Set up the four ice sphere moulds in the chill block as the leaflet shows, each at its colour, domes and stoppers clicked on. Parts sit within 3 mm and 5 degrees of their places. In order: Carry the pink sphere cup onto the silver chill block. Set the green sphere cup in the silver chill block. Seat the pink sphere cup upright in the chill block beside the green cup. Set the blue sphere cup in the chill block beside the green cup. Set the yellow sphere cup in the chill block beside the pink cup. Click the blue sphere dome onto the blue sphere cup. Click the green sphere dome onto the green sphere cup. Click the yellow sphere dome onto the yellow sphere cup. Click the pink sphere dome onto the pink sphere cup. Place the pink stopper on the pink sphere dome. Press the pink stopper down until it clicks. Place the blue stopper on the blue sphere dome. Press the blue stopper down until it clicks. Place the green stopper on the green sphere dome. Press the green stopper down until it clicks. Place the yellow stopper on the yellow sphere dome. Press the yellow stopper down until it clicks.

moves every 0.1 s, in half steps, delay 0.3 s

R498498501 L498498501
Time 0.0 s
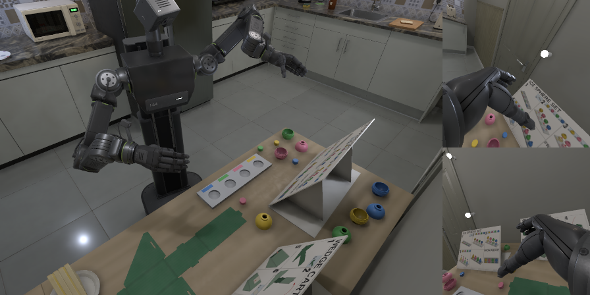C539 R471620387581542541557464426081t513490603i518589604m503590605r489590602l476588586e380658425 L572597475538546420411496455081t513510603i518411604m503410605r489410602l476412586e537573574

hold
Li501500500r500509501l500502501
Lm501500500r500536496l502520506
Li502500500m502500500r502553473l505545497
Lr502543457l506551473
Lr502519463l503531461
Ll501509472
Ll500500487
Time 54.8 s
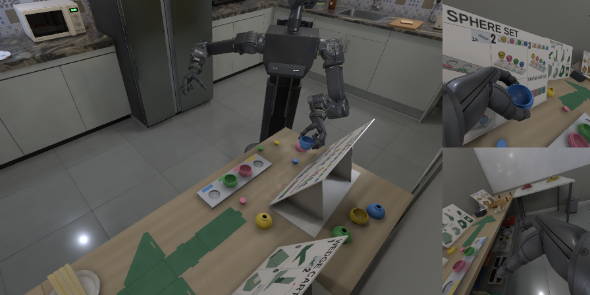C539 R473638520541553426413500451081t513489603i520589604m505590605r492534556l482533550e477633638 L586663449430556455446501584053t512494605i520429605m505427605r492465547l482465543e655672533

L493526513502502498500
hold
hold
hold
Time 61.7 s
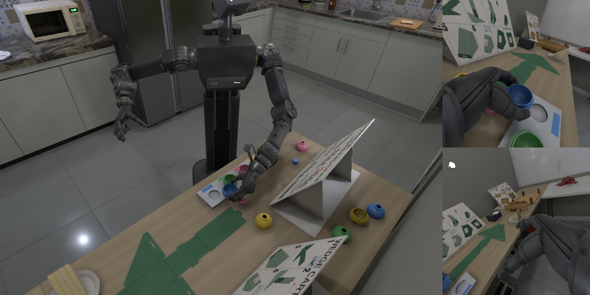C539 R423638439566553447437500422081t513489603i520589604m505590605r492534556l482533550e382633550 L511680404421561499497498600053t513494605i520428605m505427605r492464547l482465543e575654497

L440500524
L426504527
L431512526499500502500
L450522519499500502500
L472524512
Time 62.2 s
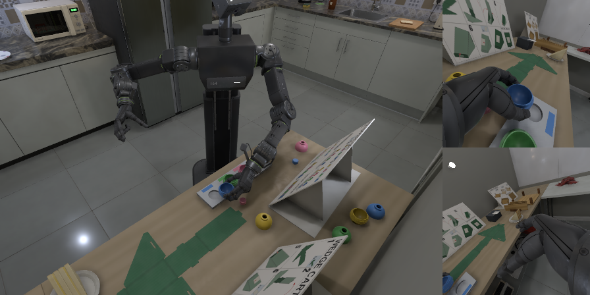C539 R423638439566553447437500422081t513489603i520589604m505590605r492534556l482533550e382633550 L505681407421561498497499600053t513494605i520428605m505427605r492464547l482465543e573656498

L490522508
L498518503
L501516503
L501516503
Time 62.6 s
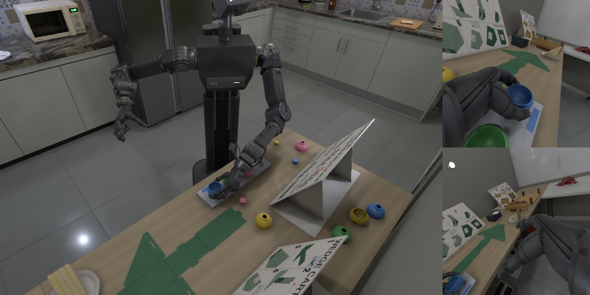C539 R423638439566553447437500422081t513489603i520589604m505590605r492534556l482533550e382632550 L497684409420560498497499600053t513494605i520428605m505427605r492464547l482465543e569658499

L502516504t500486499i499508500m500508499
Lt500495500i500503500m500503500
Lt500501500i500499500m500499500
Lt500501500i500498500
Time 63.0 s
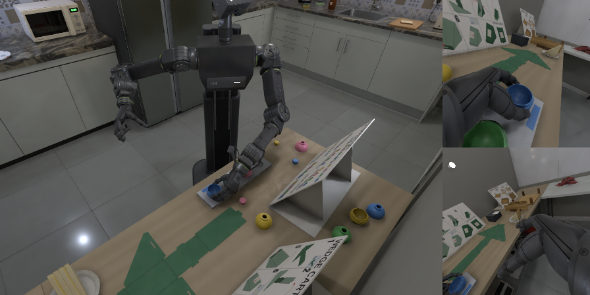C539 R423638439566553447437500422081t513489603i520589604m505590605r492534556l482533550e382632550 L496687409420560498497499600053t513494605i520428605m505427605r492464547l482465543e568658499

L503496502t500501500i500498500m500498500
L508476503t500502500i500498500m500498500e515490493
L516452501t500503500i500497500m500497500
L534424504499494502500t500508500i500492500m500492500r500500501l500500501
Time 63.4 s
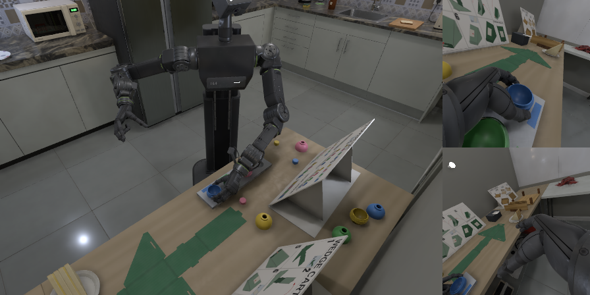C539 R423638439566553447437500422081t513489603i520589604m505590605r492534556l482533550e382632550 L497688410420560498497499600057t512496604i520426605m505425605r492464547l482465543e568659499

L554406506499488502500t500509500i500491500m500492500r500502505l500502504
L578396507499480502500t500506500r500501504
L594396509498474503500l500501502
L604398511499468504500r500500502l500500501
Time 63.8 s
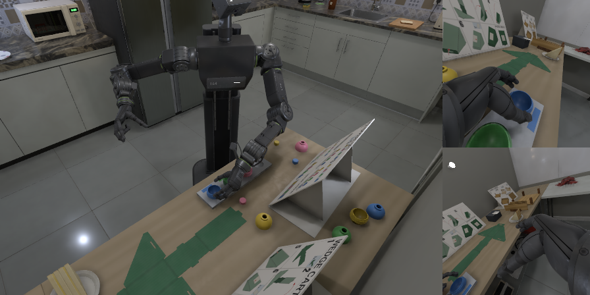C539 R423638439566553447437500422081t513489603i520589604m505590605r492534556l482533550e382633550 L501678409420560496494499600073t512504605i521418606m505418605r492465549l482466545e574657499

L610402510499466504500i499500500l501500501
L612404510499466504500
L614408511499466504500r500500502l500500501
L616410512498466503500l500500501e561480520
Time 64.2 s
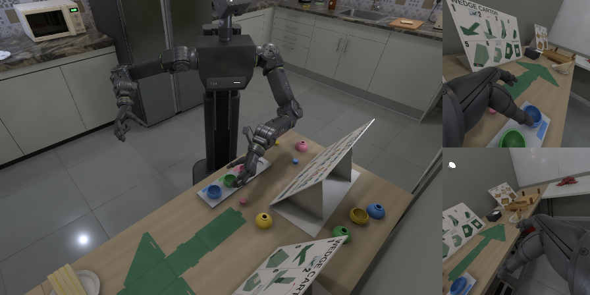C539 R423638439566553447437500422081t513489603i520589604m505590605r492534556l482533550e382633550 L519660410421559480475500597077t512506605i520416605m505416605r492466553l482467547e586656502

L617414510498466503500l500500501e558476518
L619414511497466505500r500500501l500500501e556474517
L620416510497466505500l500500502
L621416511498466503500r500501501
